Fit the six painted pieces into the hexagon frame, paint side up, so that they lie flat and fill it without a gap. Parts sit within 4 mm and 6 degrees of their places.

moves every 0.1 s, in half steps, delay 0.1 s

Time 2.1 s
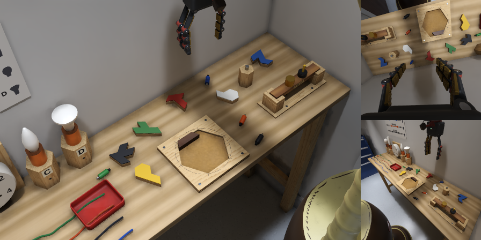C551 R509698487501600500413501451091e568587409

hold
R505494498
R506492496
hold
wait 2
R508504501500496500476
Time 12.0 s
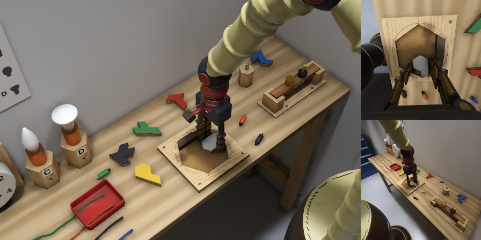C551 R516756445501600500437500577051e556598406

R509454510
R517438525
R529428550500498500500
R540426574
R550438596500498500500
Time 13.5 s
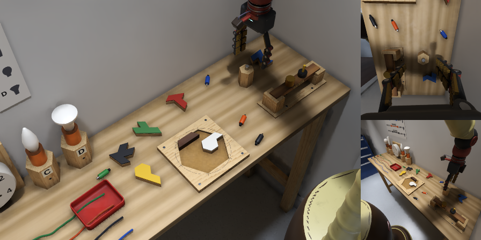C551 R551735511500600499432501574089e578600430

R555534603
R545550581503498499500
R533556558
R519550532
R510538513
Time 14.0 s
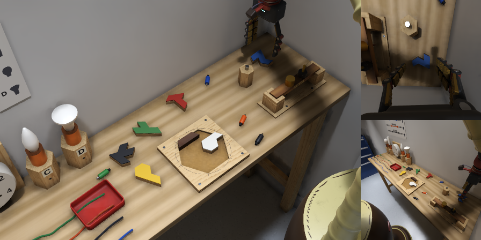C551 R562746534501600499431501572089e582616448

R503522499
R501508498
hold
R501500498
hold
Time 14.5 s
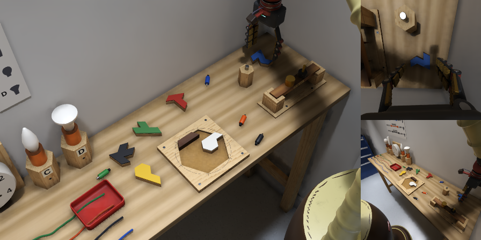C551 R563751534501600500431500572089e582620450

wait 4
R501496498
R499496497
hold
hold
hold
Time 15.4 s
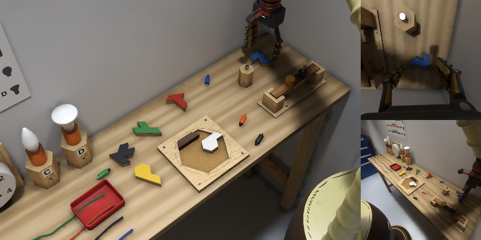C551 R563751534501600500431500572089e582620450

R503502497
R503510497
R505522498
R505526498500500500486
R503522497
R501512498
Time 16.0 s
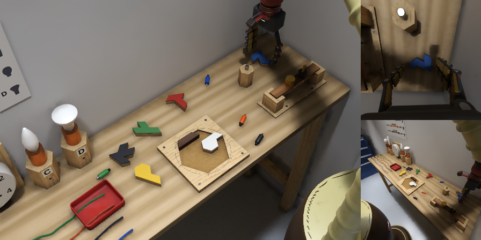C551 R563756534501600500431501572089e582622452

R501504498
hold
hold
R501496498500500500482
hold
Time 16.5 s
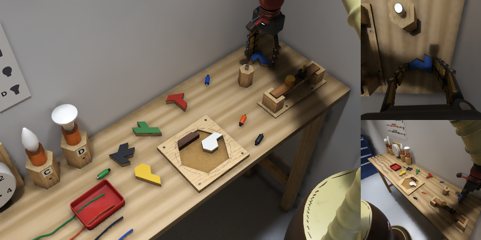C551 R563758534501600500431501572075e582623452

hold
hold
hold
hold
hold
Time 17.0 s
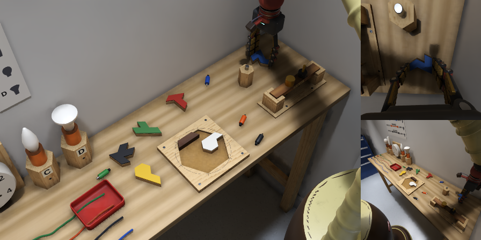C551 R563758534501600500431501572066e582623452

hold
R502488496
R502476496
R501454498
R498436495499502502500
R489420480499508502500
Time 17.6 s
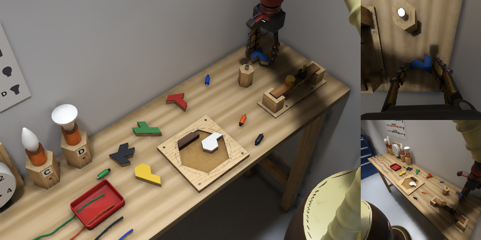C551 R563753534501600500431501572066e582620451

R478412460500514500500
R461412435500524500500
R446420413498532499500
R436440398498538499500
R432460392497540501500
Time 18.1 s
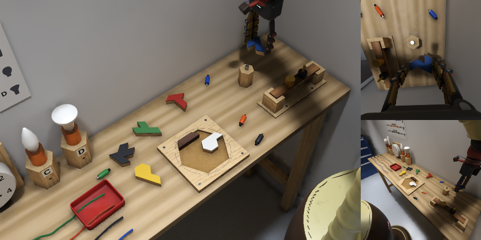C551 R555732521500600501444499583066e580604436

R431480389497540501500
R433492390497542501500
R433504390497542501500
R432512390497542501500
R432526390497542501500
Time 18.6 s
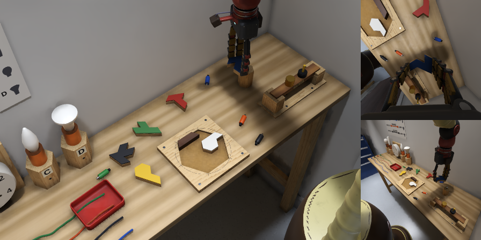C551 R536727492501600501479499598066e574593418

R433540388497542501500
R432556390499540502500
R434566391499540502500
R441566400499538502500
R450558415499532502500
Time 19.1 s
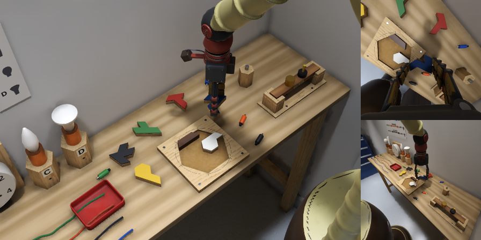C551 R517740463502600501518499598066e563593408

R467542442498522504500
R481528463498514504500
R494514484
R501504494
R501498498500500500500
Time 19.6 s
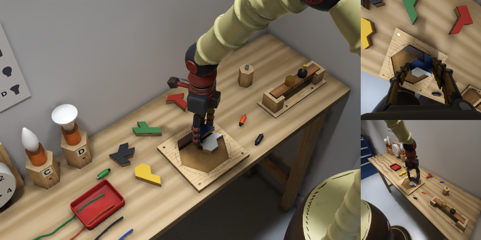C551 R508750449501600500535499593066e556597406

R501498498
hold
hold
hold
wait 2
R504496500
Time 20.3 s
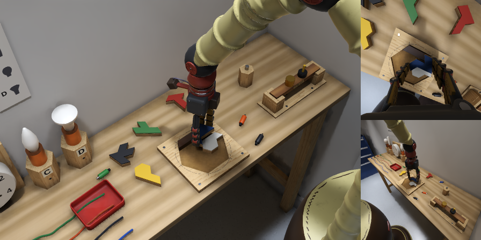C551 R508751449501600500535499594066e555598406

hold
hold
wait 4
R503498499
R503502499
R503506497
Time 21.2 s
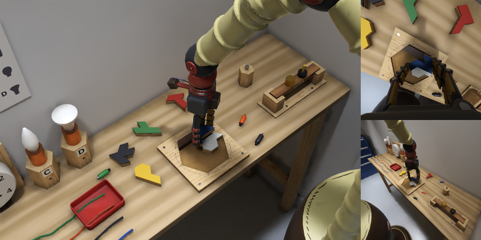C551 R508751449501600500535499594066e555598406

R503508499
R503504499
R503502499
hold
hold
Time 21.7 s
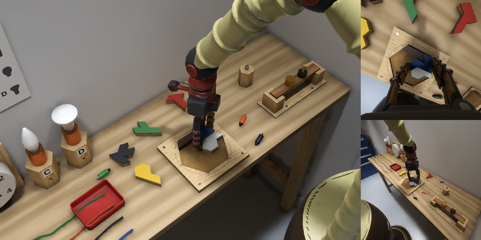C551 R508753449501600500535500594066e554599407

hold
R503498499
R503502499
R503508499
R503510499
R503508499
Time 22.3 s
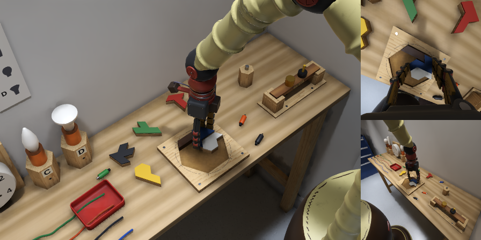C551 R508755449501600500535500594066e554600407

R504504500
hold
R504498502500500500514
R502498501500500500507
hold
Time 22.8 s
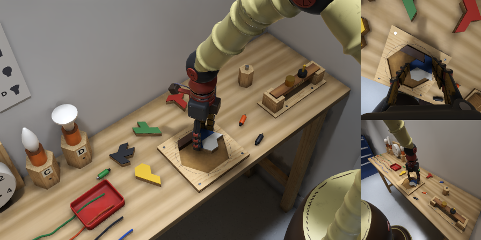C551 R509756449501600500536500593066e553601408

hold
R503496499
hold
hold
hold
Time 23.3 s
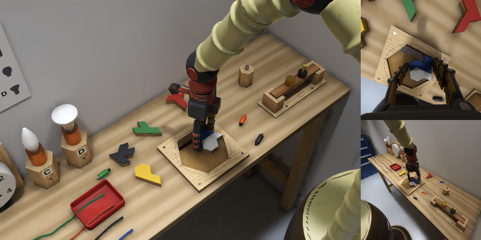C551 R509756449501600500536500593073e553601408

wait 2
R503488499
R501476498500500500504
R489464495500496500500
R474458491500488500500
R443466486500478500500
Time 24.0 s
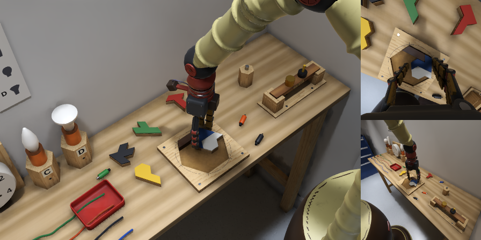C551 R507751449501600500533500594075e554599407

R417480479500468500500
R395492476500460500500
R382496475499454502500
R379498471499452502500
R381500472499452502500
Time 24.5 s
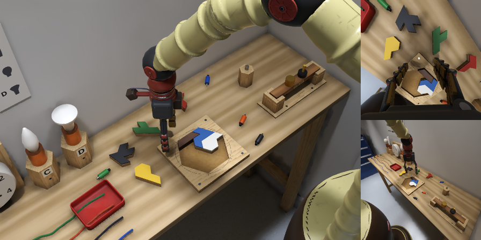C551 R480748444501600500499500600077e544602403

R392504472499458502500
R409510478499464502500
R437510485499474502500
R463506490499484502500
R486500496
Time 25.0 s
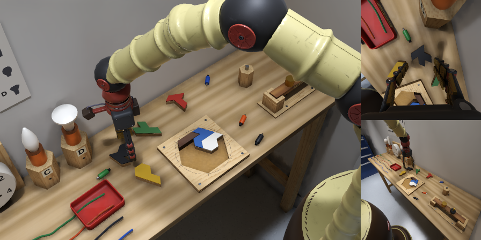C551 R456751438502600500467500594077e528613401

R498498499
R503498499501500503500
R503498499
hold
hold
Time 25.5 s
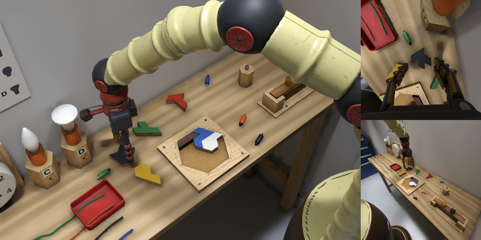C551 R454751438501600501465500594077e527615401

R503502499
R502510501
R502520501
R502526501500498500500
R503522499
R503512499
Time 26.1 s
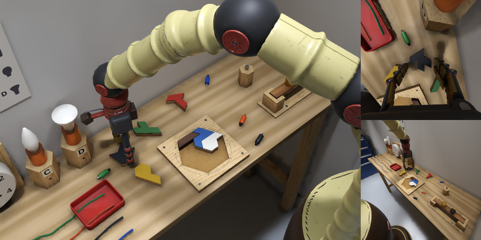C551 R454756439501600500465500594077e525617402

R503502499
hold
R503496499499500502480
hold
hold
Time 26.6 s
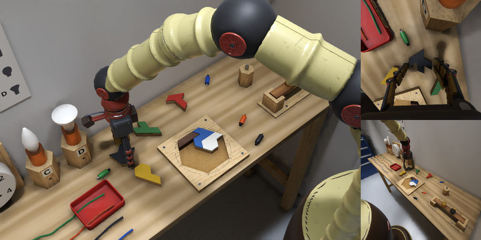C551 R454758439501600500464500593077e525618402

hold
hold
hold
hold
hold
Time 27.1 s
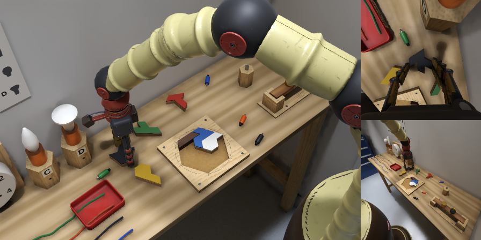C551 R454758439500600500465500594066e525618403

hold
hold
hold
hold
R503486499
R505474498500498500500
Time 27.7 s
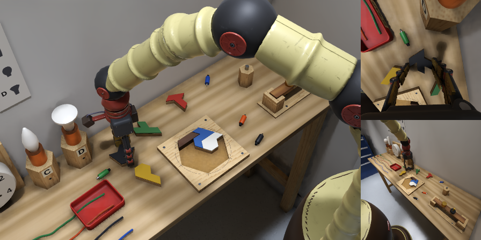C551 R454758439500600500465500594066e525618403

R521454496500488500500
R542440494500474500500
R573442493500454500500
R600456491501436498500
R619476488501422498500
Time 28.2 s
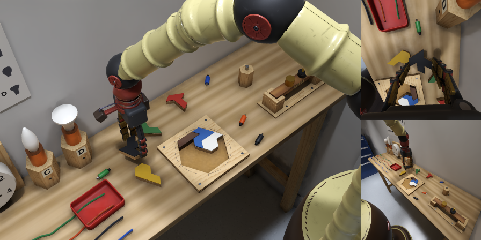C551 R466746437500600501441499581066e533608400

R627490488499416497500
R631498490499414497500
R629502489499414497500
R620512489499420497500
R604520491501430498500
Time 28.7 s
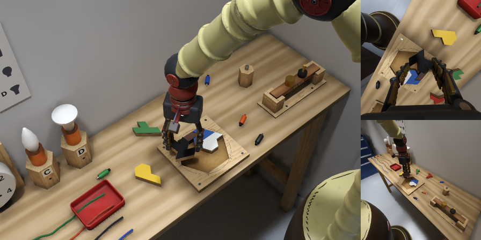C551 R499745434499600500401499516066e553595396

R575522493501450498500
R545518496501470498500
R520510498501486498500
R510504498
hold
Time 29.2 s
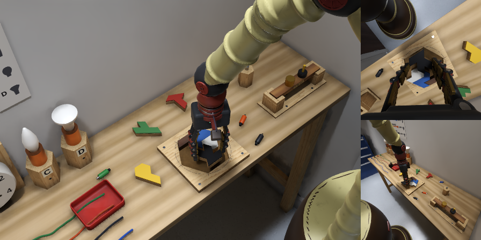C551 R513750433500600500402500483066e559593397

hold
R503496499500500500500
hold
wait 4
R500496500
hold
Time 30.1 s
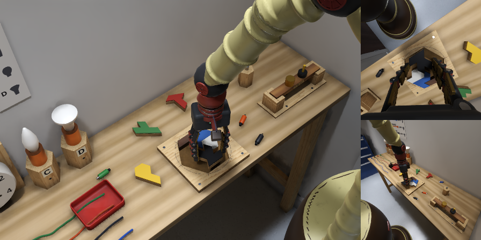C551 R513751433501600500402501483066e559593397

R500500500
R500504500
R500510500
R503514499
R503516499
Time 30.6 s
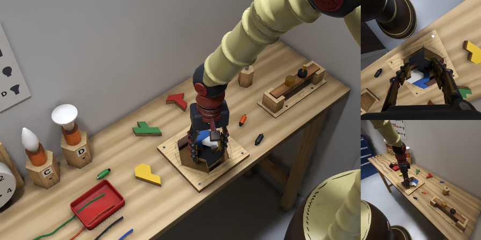C551 R512752433501600500402501483066e557595398

R503516499
R503510499
R503504499
hold
R503498499
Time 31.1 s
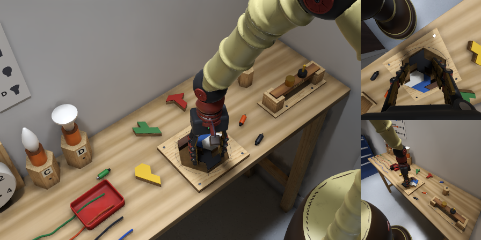C551 R513756433501600500402501483066e555597400

hold
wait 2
R503496497500502500500
R505496498
R505496498500502500514
R505498498500502500507
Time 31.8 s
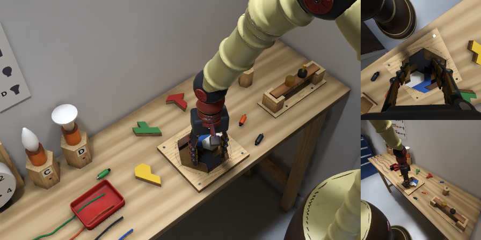C551 R513756433501600500401501484066e555597400

hold
hold
hold
hold
hold
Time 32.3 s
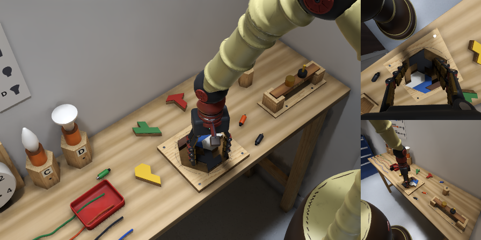C551 R513757433501600500401501484077e555597400

hold
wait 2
R503488499
R501478498500498500493
R493466497500494500500
R479458493500486500500
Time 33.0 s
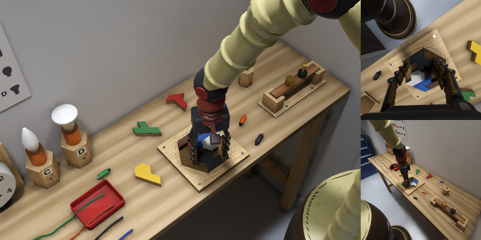C551 R513754433501600500401501483073e556596399

R457464488500470500500
R434478480500456500500
R410490476500440500500
R394494473499428502500
R388498471497424501500
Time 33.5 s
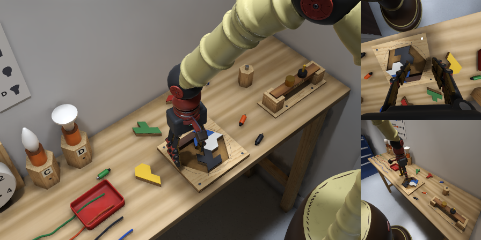C551 R495748429501600501415502447066e552595395

R391500470499426502500
R406506474499436502500
R426508479499450502500
R454508486499466502500
R473504492498480504500
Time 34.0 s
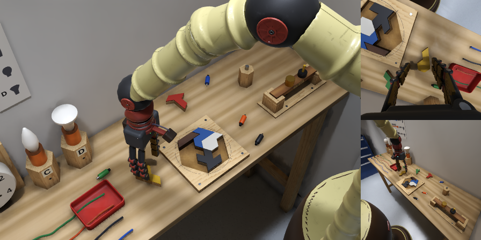C551 R470750423502600500459501409066e537604393

hold
hold
R503498499
R501498498502500501500
hold
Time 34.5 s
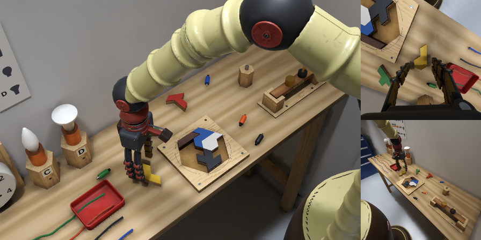C551 R468751422501600500464500407066e535605393

hold
hold
R504502502
R502510501
R500522500
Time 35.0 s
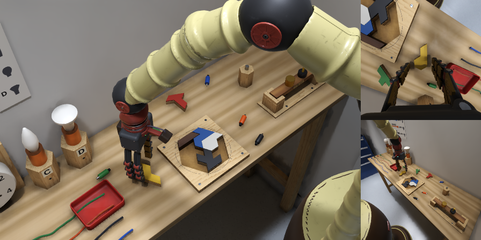C551 R467752422501600501464501407066e534606393

R499526502500500500486
R502522501
R503514499
hold
R503498499
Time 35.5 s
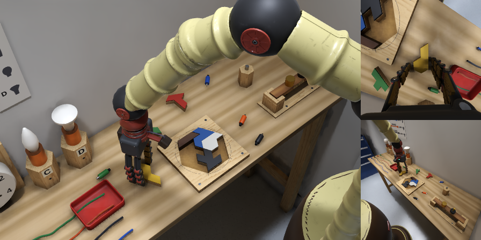C551 R467758423501600500464501407060e531609394

hold
R503496499500500500482
hold
hold
hold
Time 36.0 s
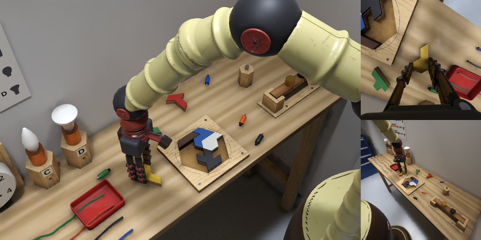C551 R467758423501600500464501407044e531610394

hold
hold
hold
hold
R503488499
R504478500
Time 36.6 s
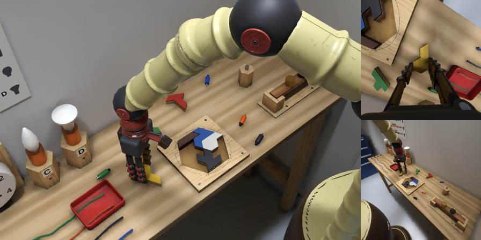C551 R467758423501600500464501407043e531610394

R514460502
R530450507
R553448512
R575460518
R593478523
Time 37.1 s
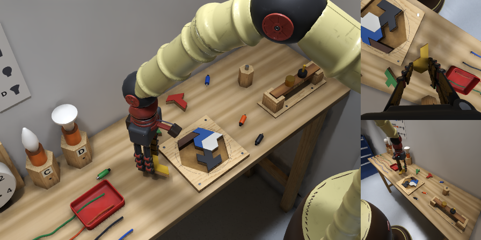C551 R475748425500600501464501407043e539602393

R602494527
R594510526
R574518519
R547516512
R526510505
